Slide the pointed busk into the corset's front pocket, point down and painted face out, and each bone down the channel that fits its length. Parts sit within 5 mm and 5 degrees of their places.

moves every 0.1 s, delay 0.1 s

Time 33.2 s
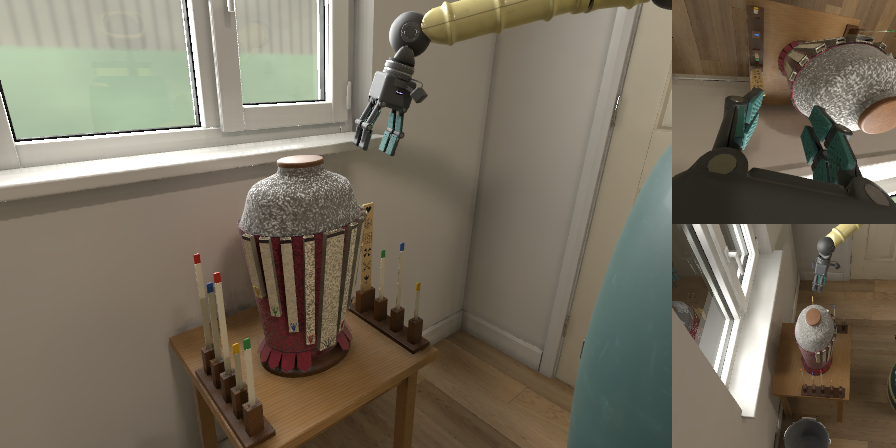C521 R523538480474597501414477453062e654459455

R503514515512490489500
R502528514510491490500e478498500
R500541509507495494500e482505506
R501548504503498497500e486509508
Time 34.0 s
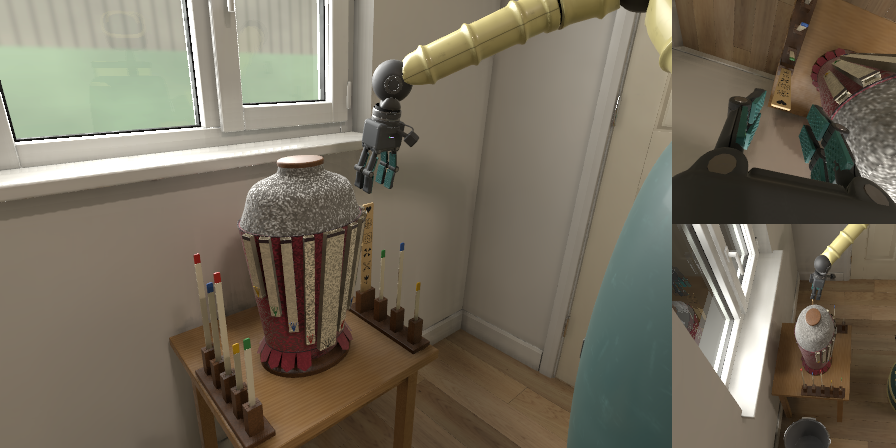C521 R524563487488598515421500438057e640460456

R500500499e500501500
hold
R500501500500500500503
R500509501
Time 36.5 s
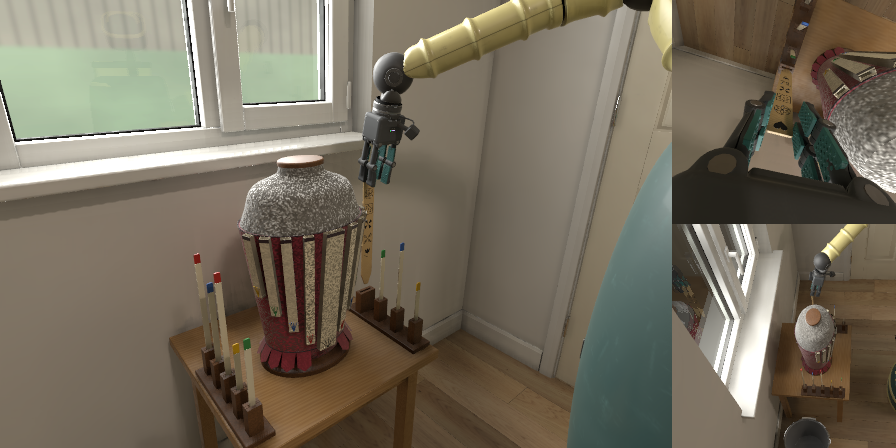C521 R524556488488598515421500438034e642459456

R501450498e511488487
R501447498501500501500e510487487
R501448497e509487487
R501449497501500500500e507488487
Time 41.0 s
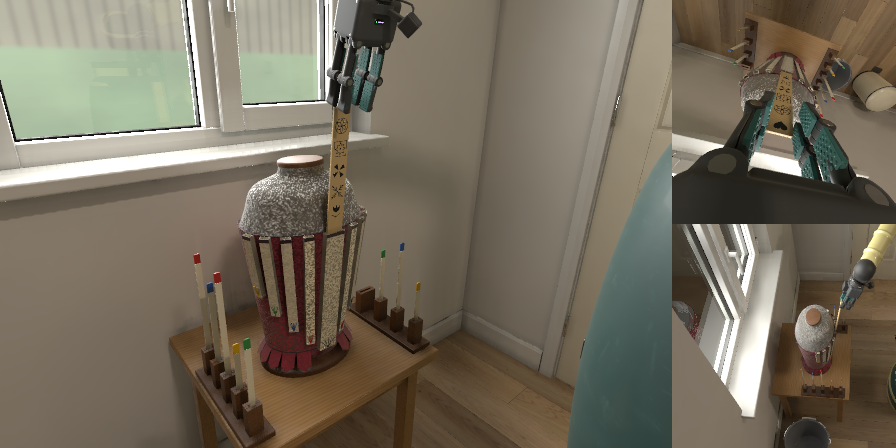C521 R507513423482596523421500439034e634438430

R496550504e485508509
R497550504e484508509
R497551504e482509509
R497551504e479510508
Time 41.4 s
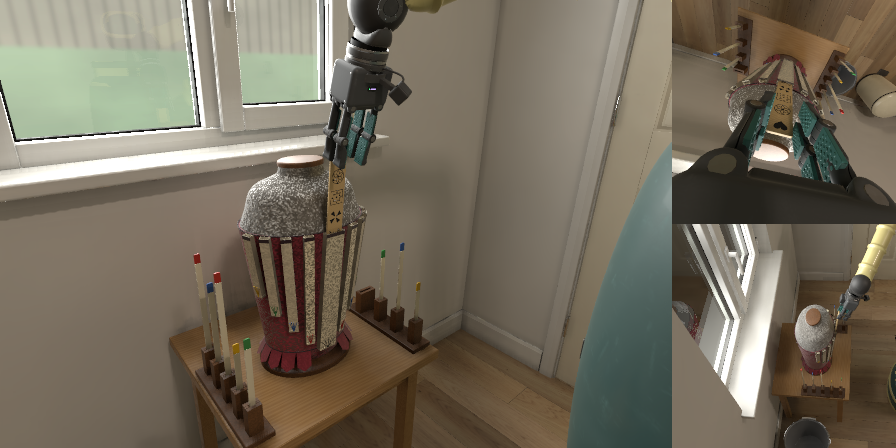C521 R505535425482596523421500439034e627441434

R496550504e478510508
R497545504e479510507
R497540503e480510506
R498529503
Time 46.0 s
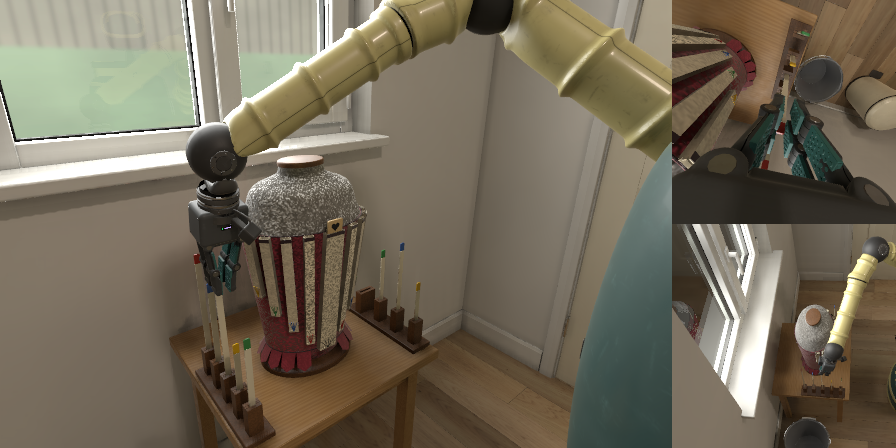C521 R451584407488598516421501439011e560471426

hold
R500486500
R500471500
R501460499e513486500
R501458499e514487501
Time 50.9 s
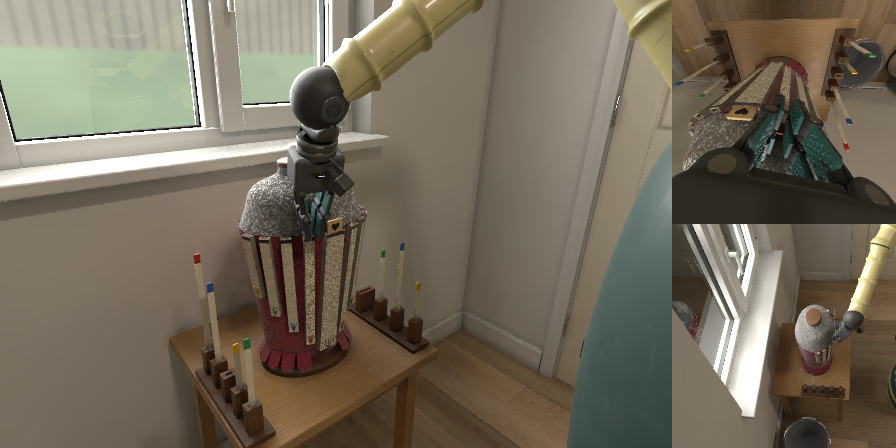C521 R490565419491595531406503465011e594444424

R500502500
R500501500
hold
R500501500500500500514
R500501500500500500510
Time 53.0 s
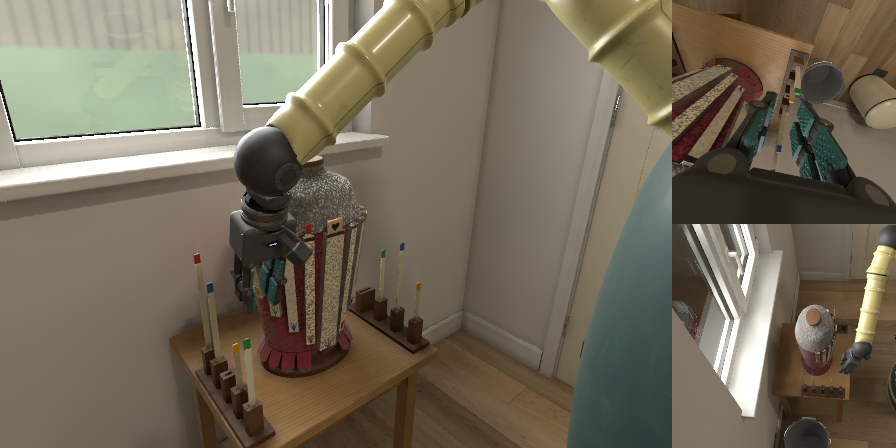C521 R469584390483595525419501441030e567456414

R497523496500499501500e487510497
R500512499e494505498
Re499501500
hold
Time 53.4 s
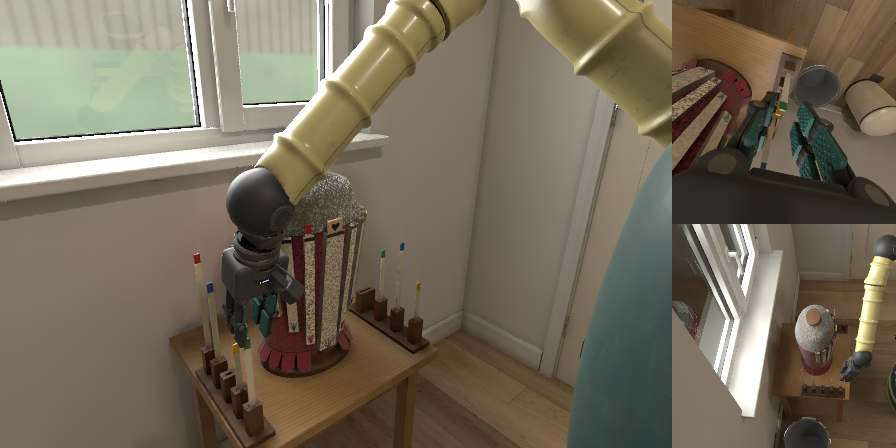C521 R467594386481595525421500439030e561461412

hold
R501513500500500500497
R501525500500500500495
R500527499500500500505
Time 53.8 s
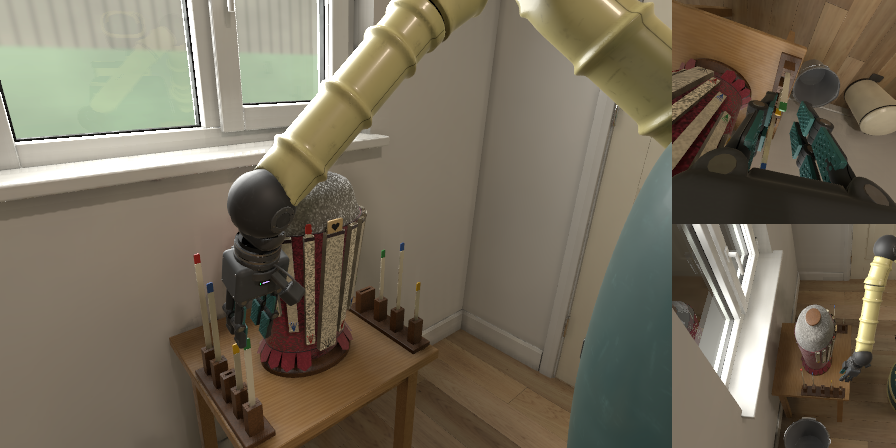C521 R467596387481595524421500439030e560461412

R500521499e489510498
R501511500e494507501
Re499502500
hold
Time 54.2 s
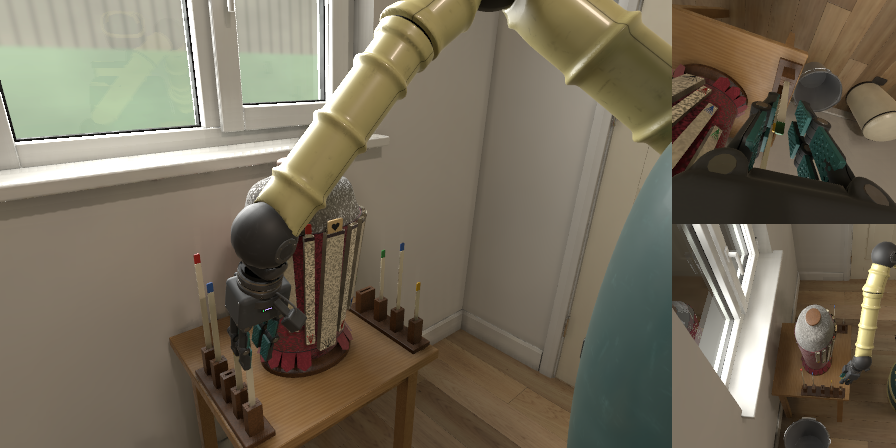C521 R467605386481595524421500439025e555465410

R500500499500500500475
R500500500
hold
hold
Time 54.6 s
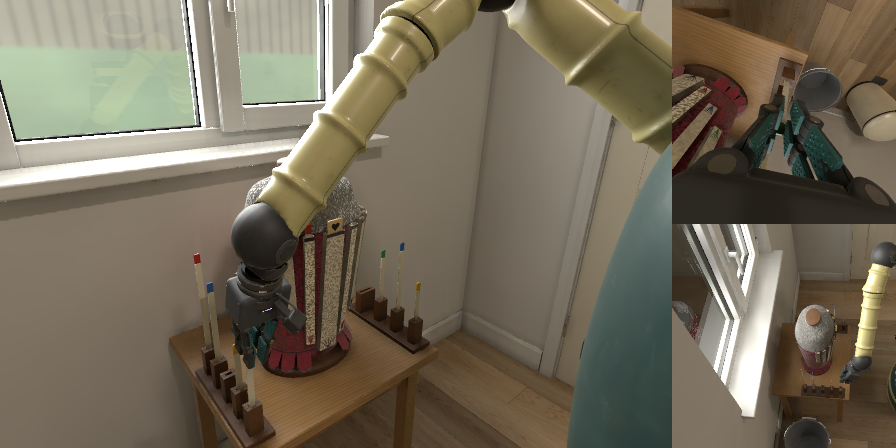C521 R467605386481595524421500439011e555465410

hold
hold
R500486500
R500471500
R501460499e519485507
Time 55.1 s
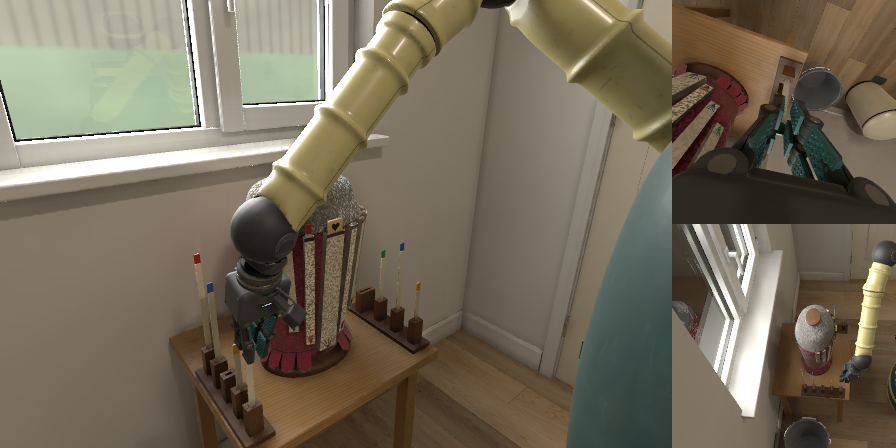C521 R467601386481595525421500439011e556464410

R501458500e521485509
R499456503500502499500e520484505
R499455505501506499500e519484500
R498452509502511500500e518483495
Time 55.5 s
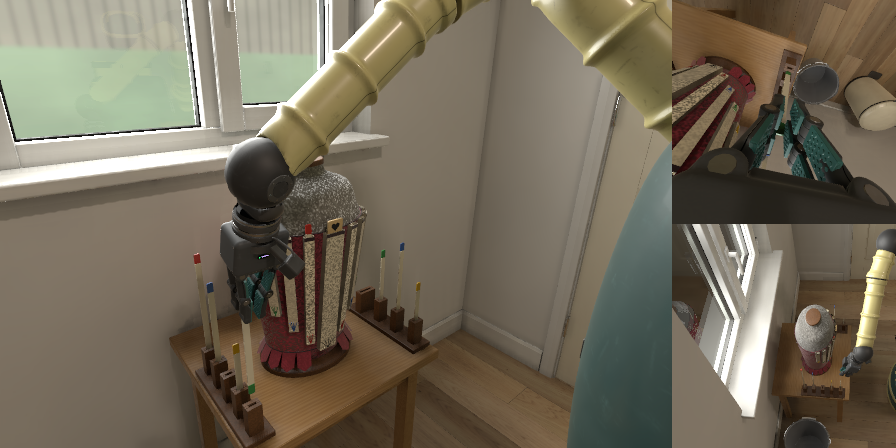C521 R467582387482595525419500441011e565456413

R498449513502515500500e516482490
R497448516503517500500e514483487
R497449516503517500500e512485486
R497449515503517499500e509486485
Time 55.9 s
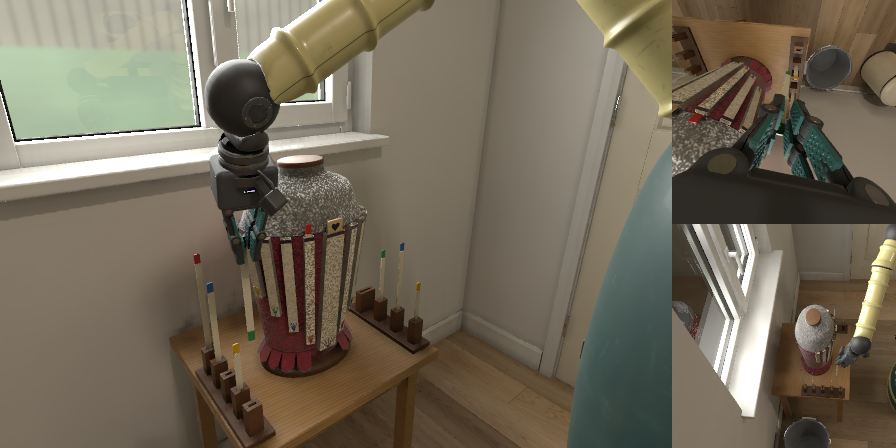C521 R466559393488594532408502461011e573449409

R497448515503518499500e507487483
R497449516503518500500e506489483
R497449516503517500500e504490483
R497449516503517500500e501492483
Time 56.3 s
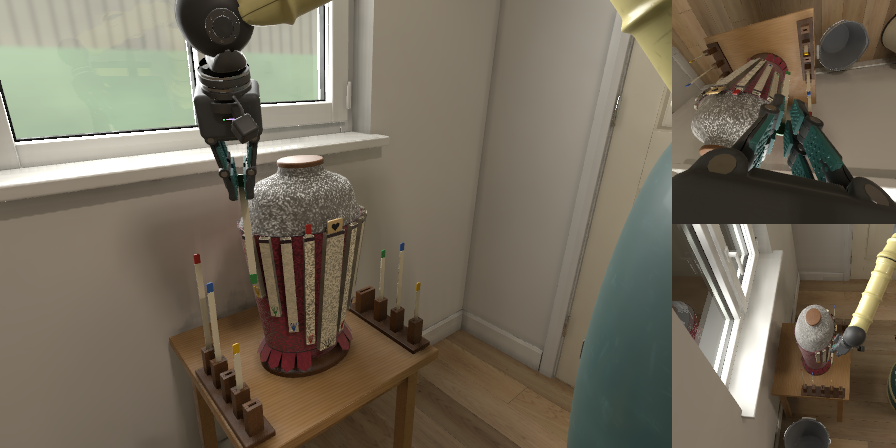C521 R465536400498593537401503486011e577443403

R497449516503518500500e499494482
R497450516503518499500e496497482
R497456515503516499500e493499484
R498482513503512500500e493501492
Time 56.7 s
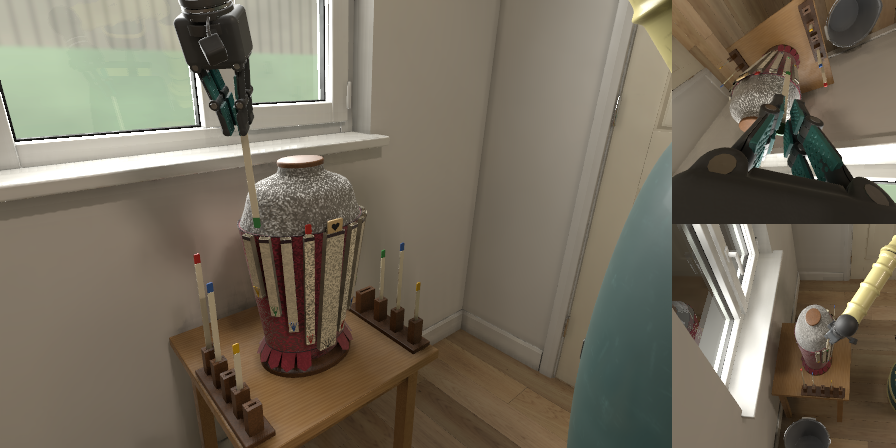C521 R463514407509591539401504513011e577440396

R500509509502507500500
R500516506
R500509503
R501504500
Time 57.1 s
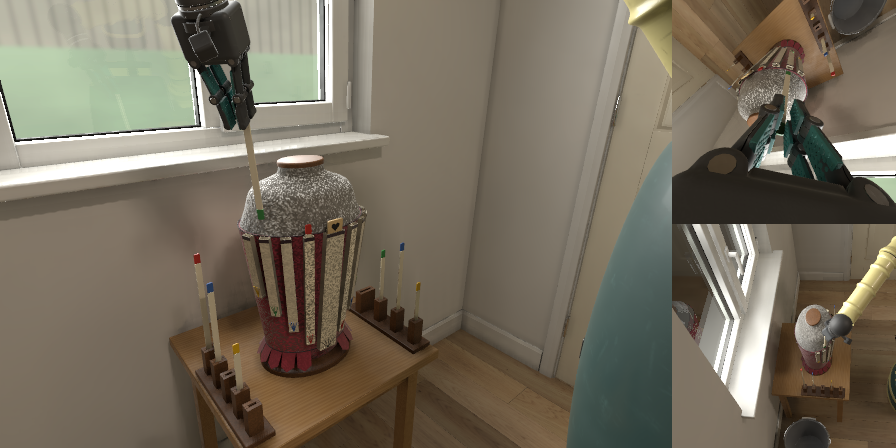C521 R463515411513591540403504522011e575441394

hold
hold
hold
R500510501501500500500
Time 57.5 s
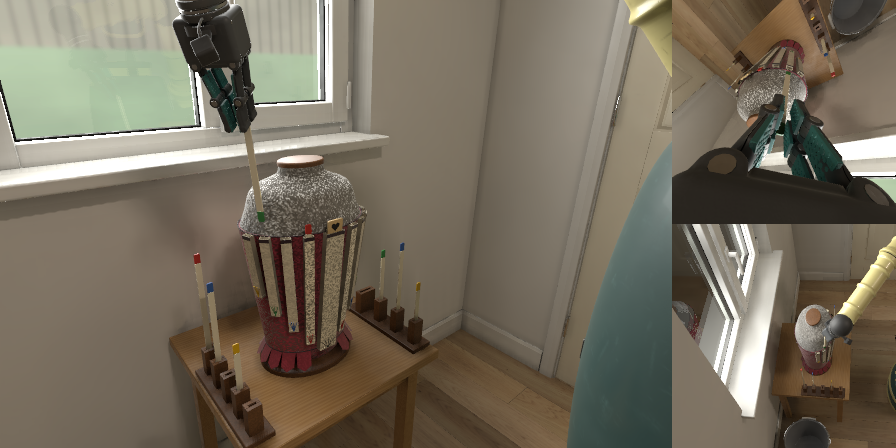C521 R463516411512591540403504522011e575441394

R500520502502500500500
R500524502e496504503
R501522502e497504506
R502524503e497504505
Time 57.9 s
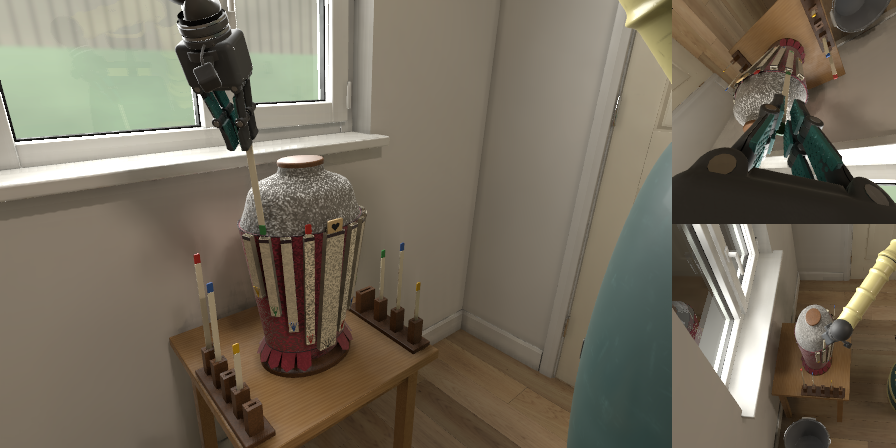C521 R464524411513590542403503522011e574442394

R502529503e495505505
R502539504e493508507
R502547506e490510508
R503551506e488512507
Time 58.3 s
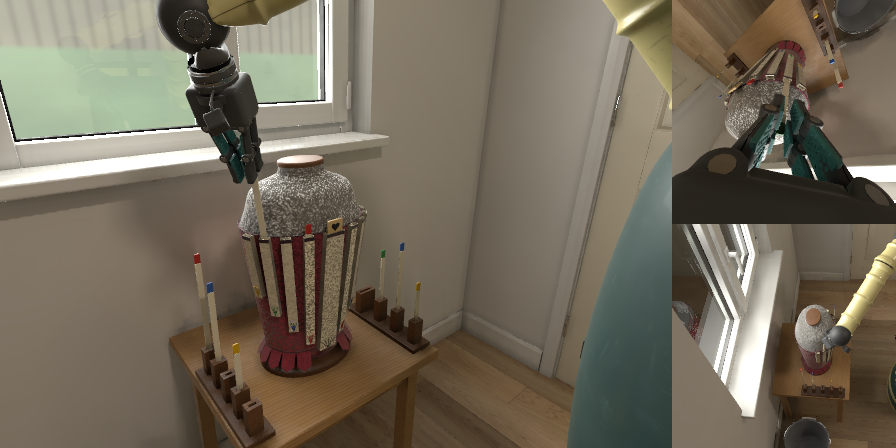C521 R465539413513590542403503522011e571445397

R503550506e487513507
R503547504e487513507
R502541504e489512509
R502531503e492513515
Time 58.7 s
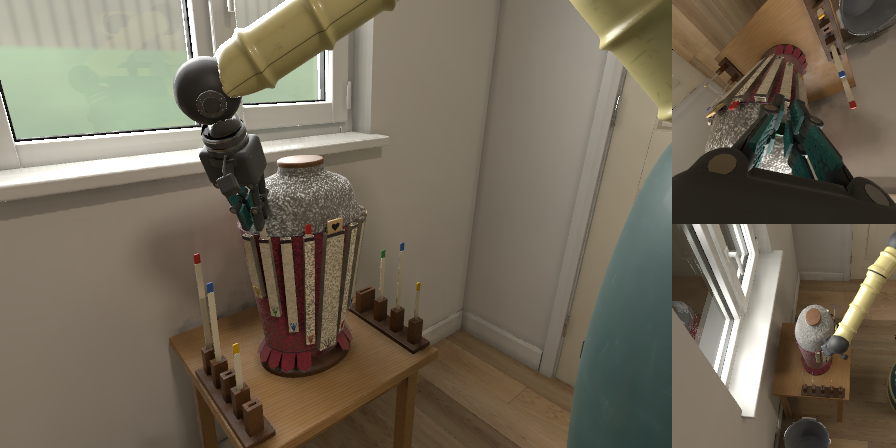C521 R466560416513590542403503522011e565450400

R501521501e496514521
R501511500e499509515
Re500503506
hold
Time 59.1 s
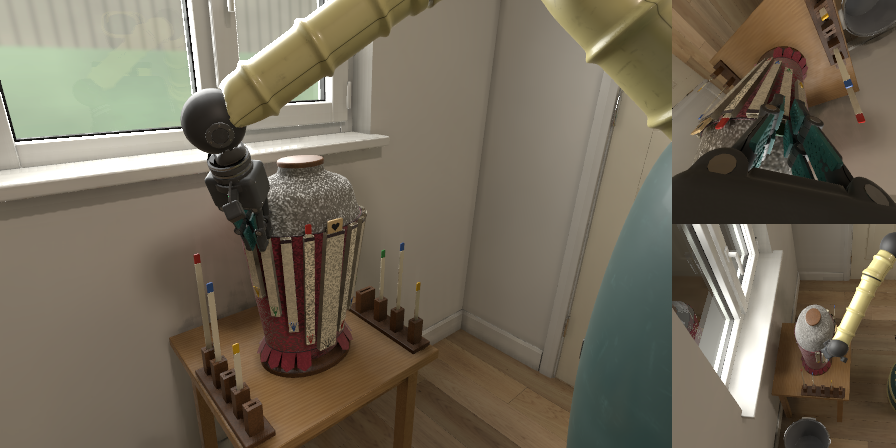C521 R466568417513590542403503522011e563455406

hold
R500500499500500500514
R500500499500500500510
hold
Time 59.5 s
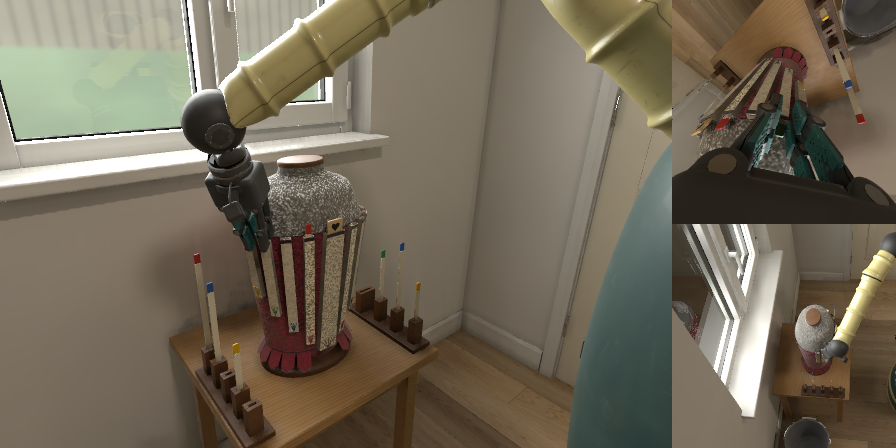C521 R466568417513590543402503522024e563455406

R500499500
R500497499
R499488496
R497479493499499500500
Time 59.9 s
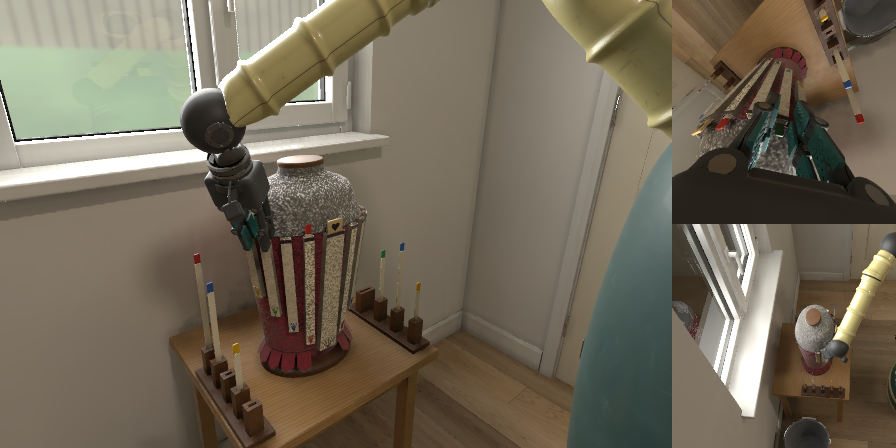C521 R466567416513590542403503522021e563455406

R496484488499493500500e506494500
R495496486499488500505e504498503
R495511486499485500500e501502504
R496521488499483500500e498505506
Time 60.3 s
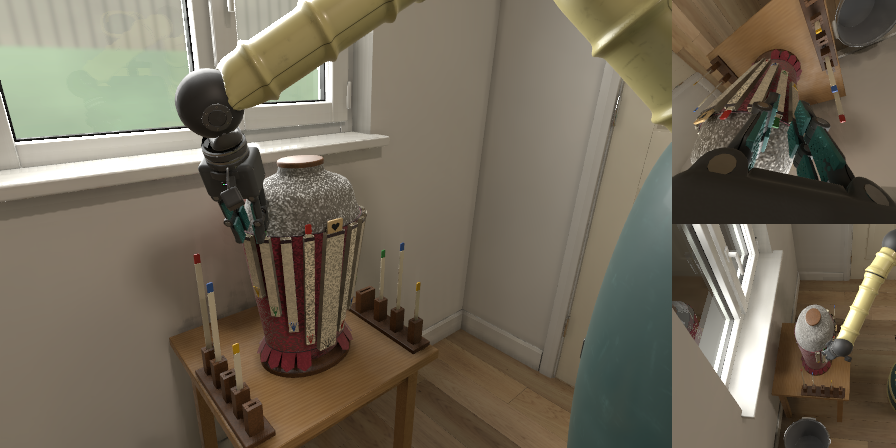C521 R464563411507590542401503510026e565453405

R496525489499483500500e497506508
R496526489498483501500e497507509
R496526488498483501500e497508509
R496525489498484501500e496509509
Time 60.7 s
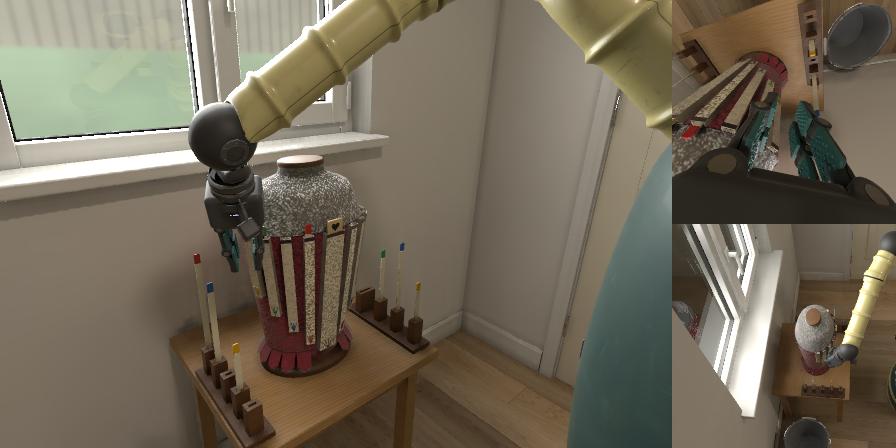C521 R462574406496591541401503483026e564456408

R496525489498483500504e495509509
R497525488499483500503e495510509
R497526488499483501500
R496527489498483501500
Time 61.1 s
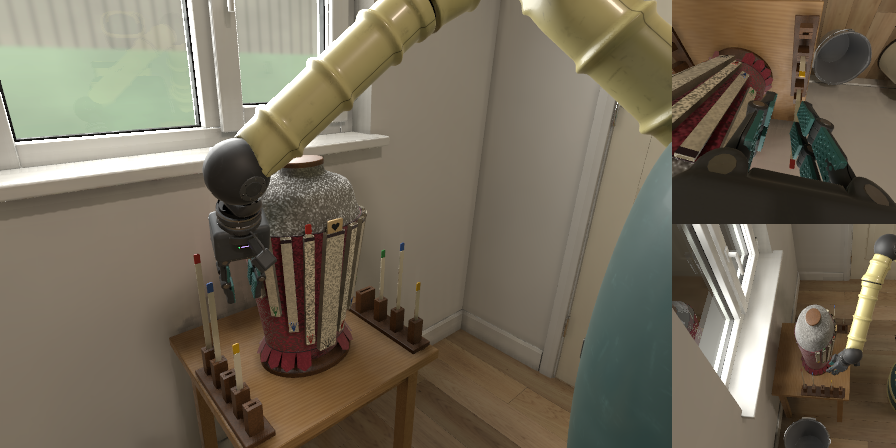C521 R461585401485592537409502459029e561460412

R496531490498485500500e491515510
R497535491499487500500e488517508
R498532494499491500500e488515503
R500523497e491510500
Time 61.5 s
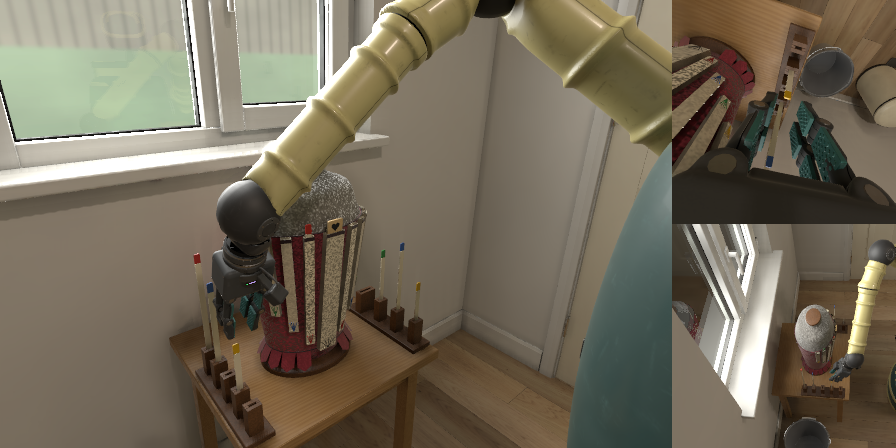C521 R459600397478593531420501440029e557466415

R501512499e495506500
R500503500500500501500
hold
R500499500
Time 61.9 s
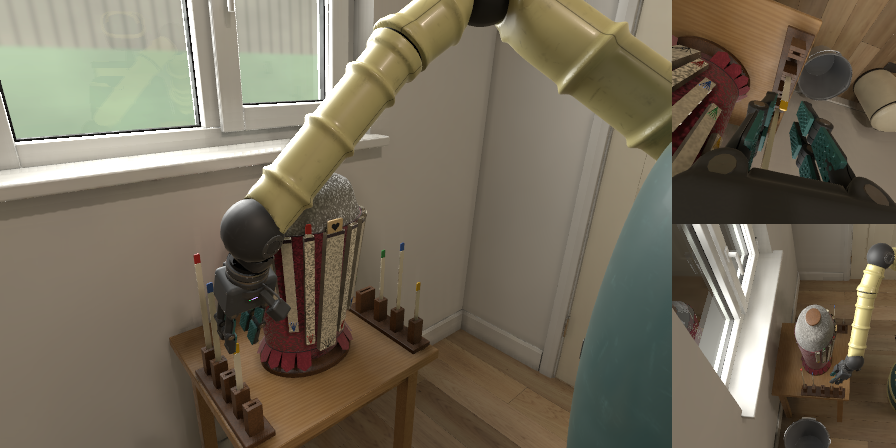C521 R459604396477593530421500438029e554469415

R500502500500500500503
R500513500
R500523500500500500493e489513500
R500525500e490519509
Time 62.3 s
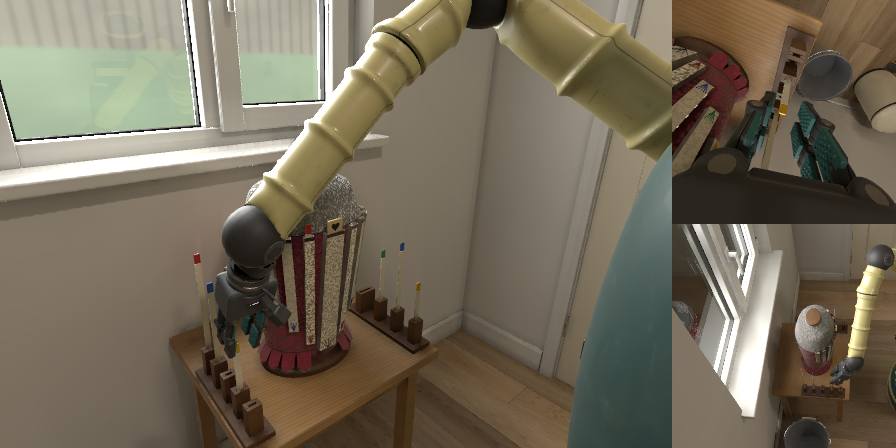C521 R459608396477593530421500438032e553470414

R501521500e493522516
R501512500e496514512
hold
hold
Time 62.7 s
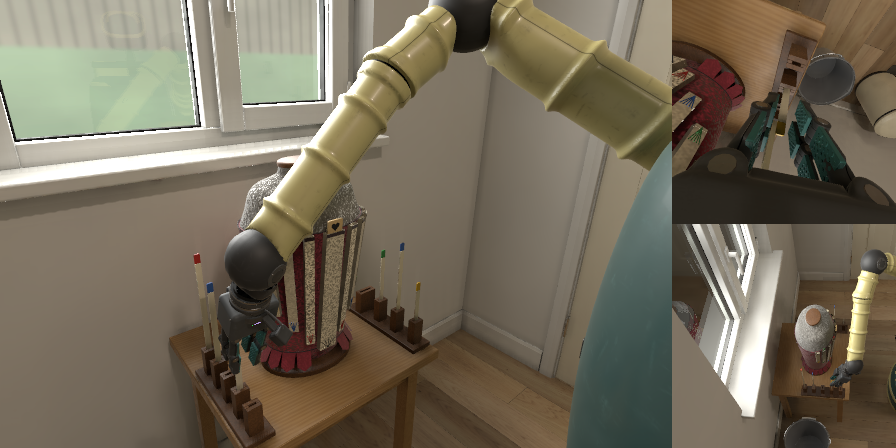C521 R459616396477593530421500438025e550478419

R500500500500500500475
hold
hold
hold
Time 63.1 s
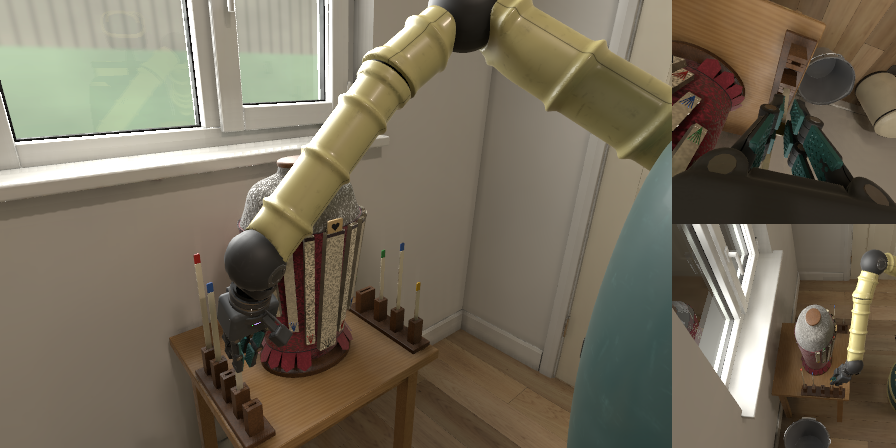C521 R459616396477593530421500438011e550478419

hold
hold
R500485499
R500470499e514485502
R501461500e518483505
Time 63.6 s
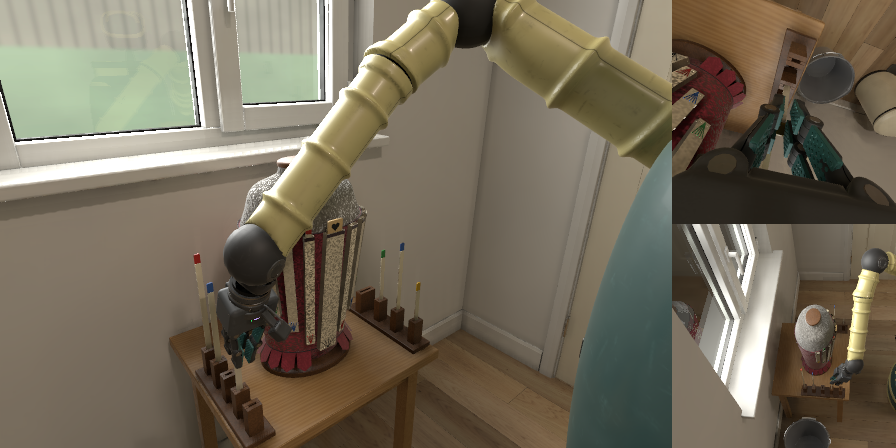C521 R459611396477592530421500438011e551476419

R500458501500501500500e519481505
R499455502500504499500e517481501
R498455504501508499500e515481496
R497458507502512500500e511483490
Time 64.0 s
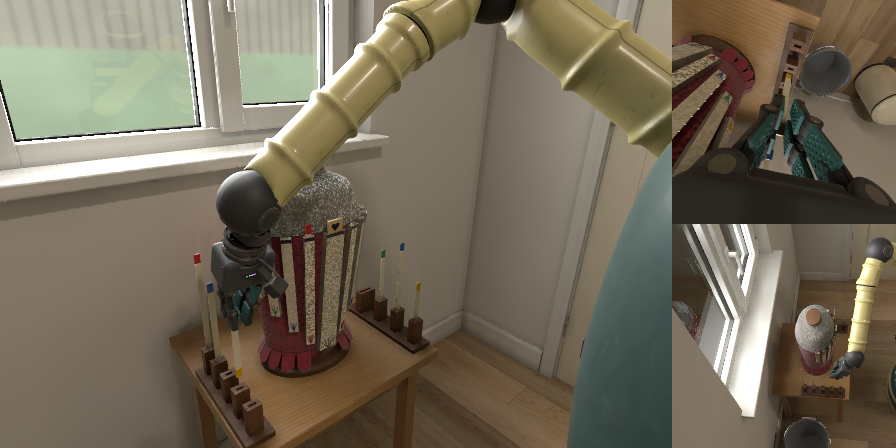C521 R459592397478593531419500442011e559468421

R496459509502516500500e507484487
R495459510502519500500e504485485
R495461510502519499500e502487484
R496461510503519499500e501489483
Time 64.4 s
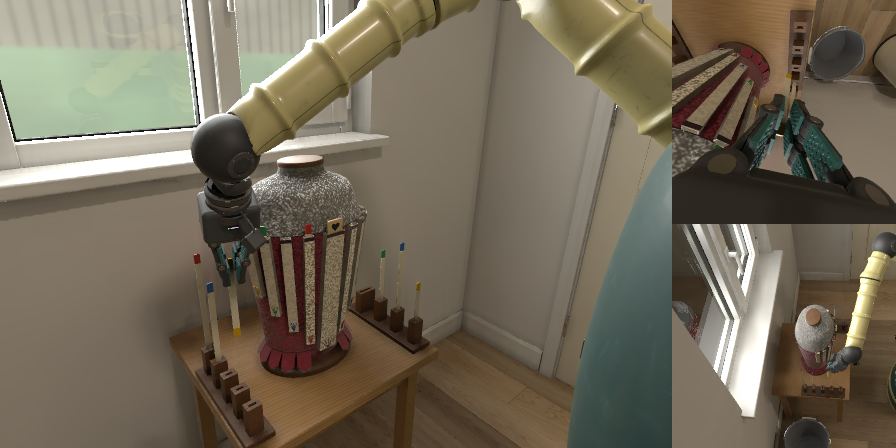C521 R457574401487592538407502464011e563461416

R496461509503519500500e500490483
R495462509503518500500e499491483
R496462510502518499500e498493483
R496461510502519500500e497494483
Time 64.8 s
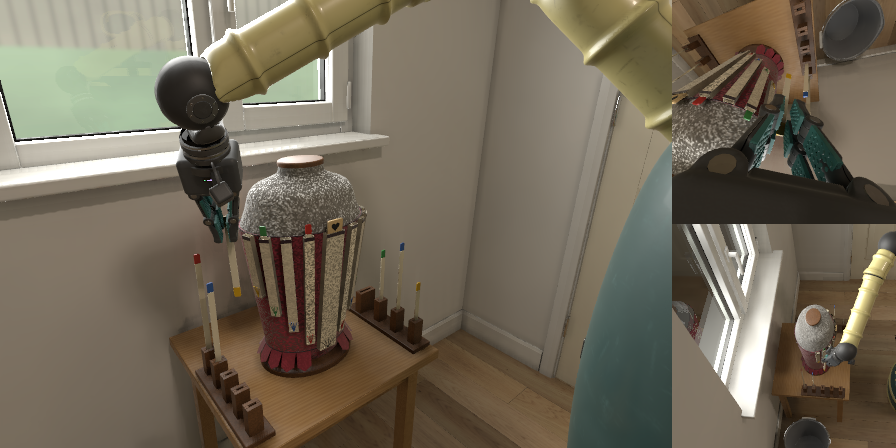C521 R455557405499590543400503492011e563456409

R496461510503519500500e496496484
R496462510503518499500e494500489
R495461510502518499500e492506499
R496461510503519500500e491507499
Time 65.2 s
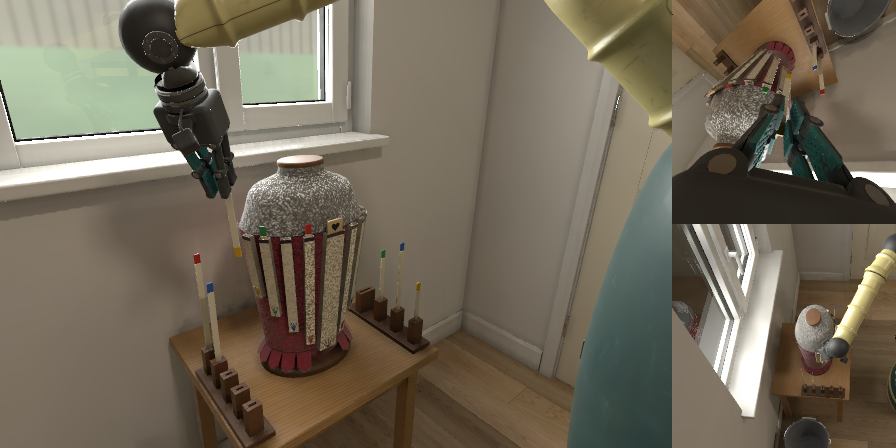C521 R454539410513589544402504521011e562455403

R496462510503519500500e490509499
R496464509503518499500e487512500
R496470511502517499500e486515502
R498492510502512500500e490513504
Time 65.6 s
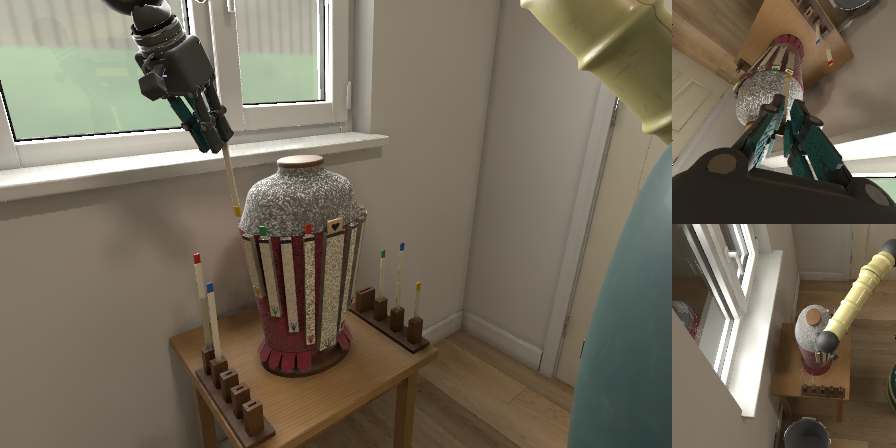C521 R452522414525587542412503547011e557459403

R501513507502507500500e494509505
R502516504e496504504
R501510501
R501504500500500500500
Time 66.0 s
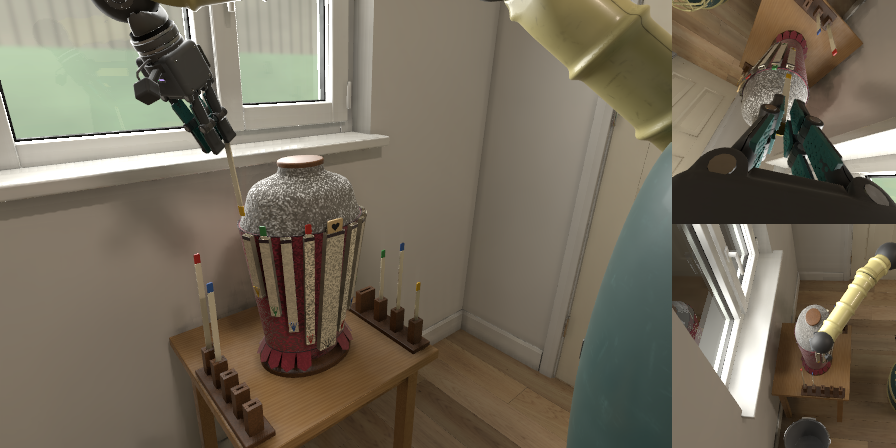C521 R452525417529586541417502555011e555462405

R500502500
hold
hold
hold
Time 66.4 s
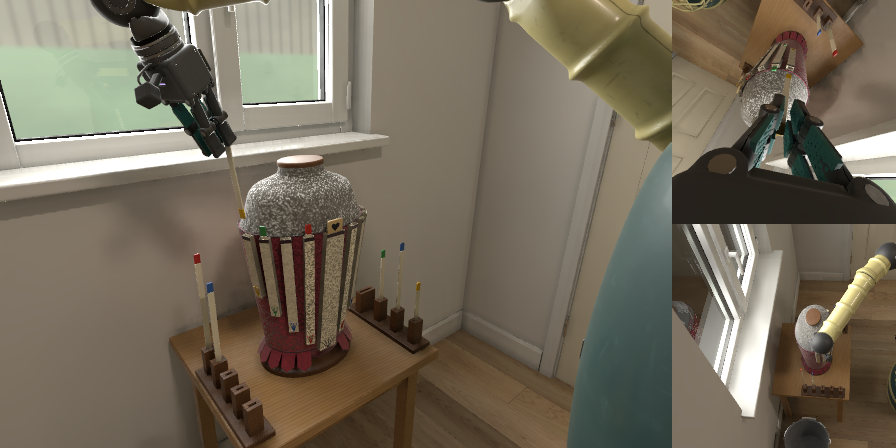C521 R452526417529586541417502556011e555463405

R501510501
R501520502
R501523503e498506507
R502523503e498507508
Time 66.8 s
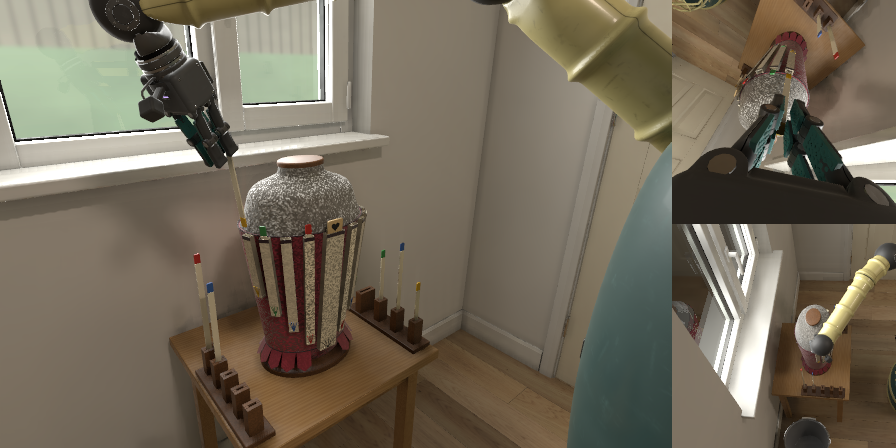C521 R452532417529586541417502556011e554463406

R503526503e498507508
R503531503e498507508
R503540504500500500500e496510510
R505547505e495513512
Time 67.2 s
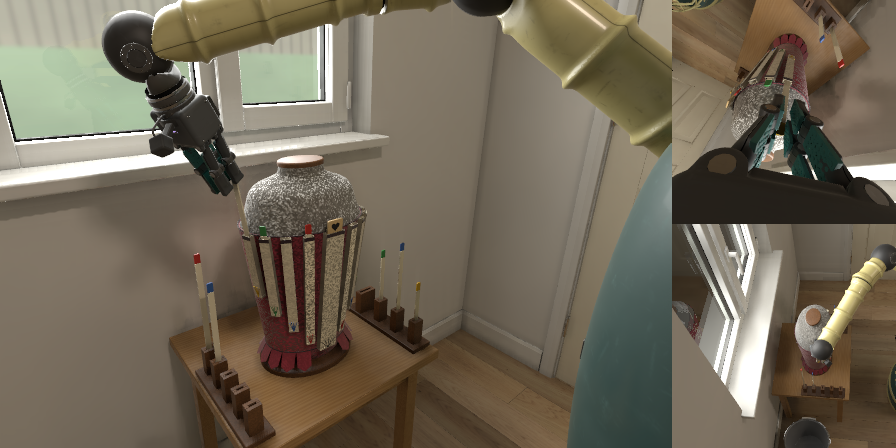C521 R453545419530586541417502556011e553467409

R505548505e494515511
R503544504e495514511
R502533502e495511508
R501521501e496508504
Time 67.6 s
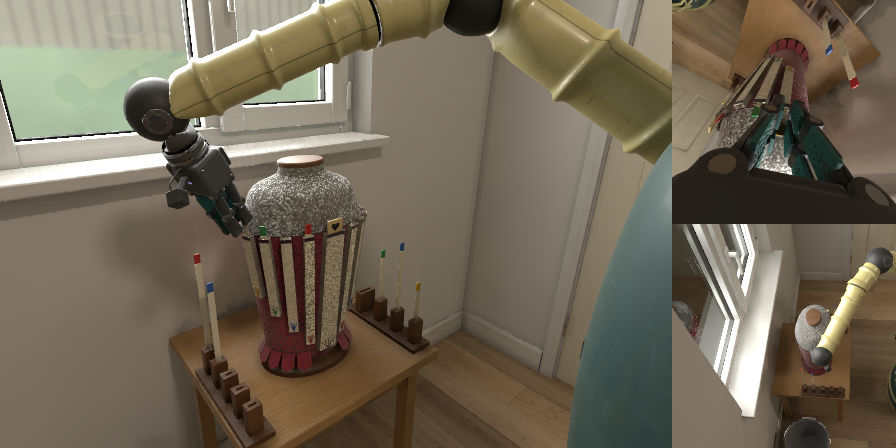C521 R456565421530586541417502556011e551473414

R500510500
hold
hold
R499500498500500500514
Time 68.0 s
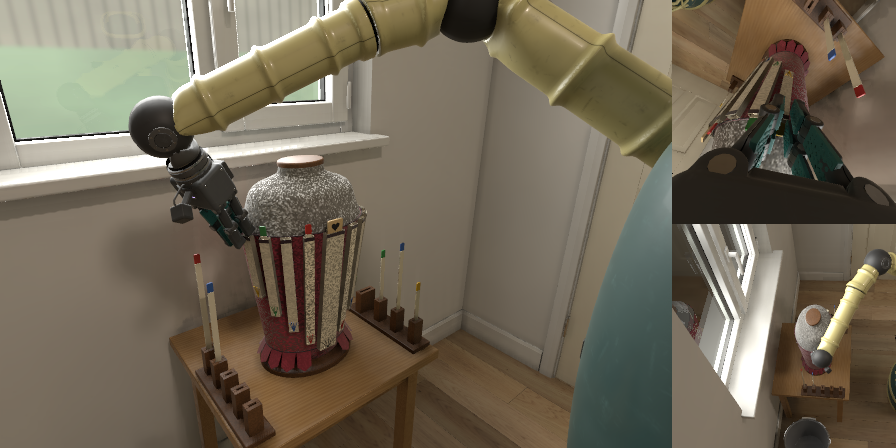C521 R456569422530586541417502556011e550475415

R499500498500500500510
hold
hold
R500496500
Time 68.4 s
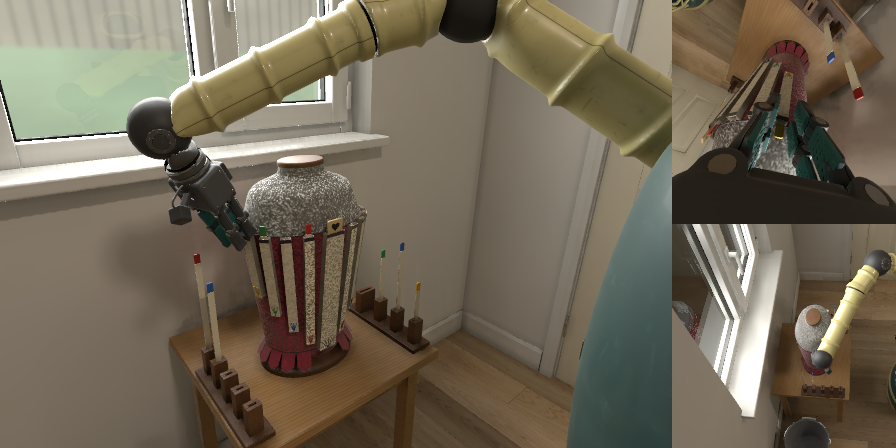C521 R456569421530586541417502556021e549475415

R498486497
R495476494499499501500
R493478493498493500500e504494499
R491487493497486500505e505497504
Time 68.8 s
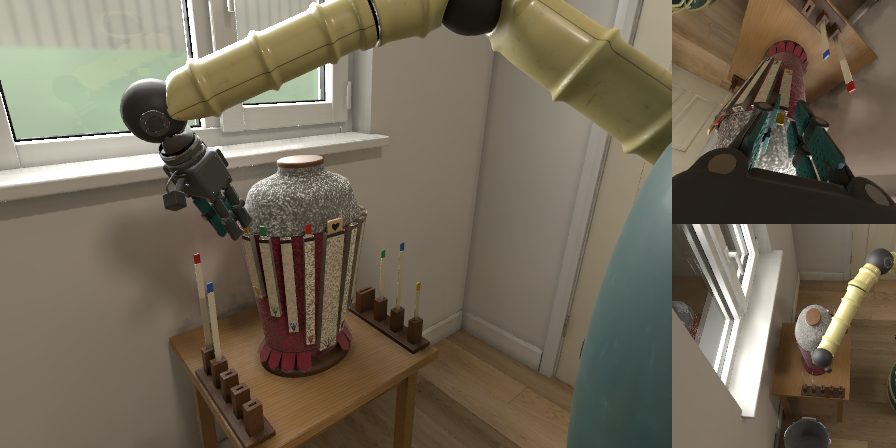C521 R454562419528587541416502554021e550473413

R491496496496483500500e505498507
R493501496496482500503e506500509
R493505497496482500500e506502511
R493506498496483500500e505503512
